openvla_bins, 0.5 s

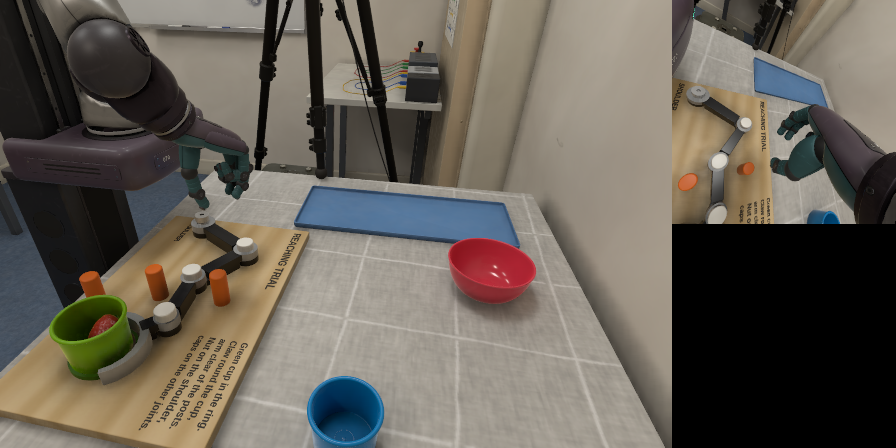R -178 -45 617, -2 85 52, 65 -39 66, 37, tips 15 21 124, 24 73 125, 6 73 126, -10 40 66, -22 39 59. Base. Camera 498, 1 -85 -52

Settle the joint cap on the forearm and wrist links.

done
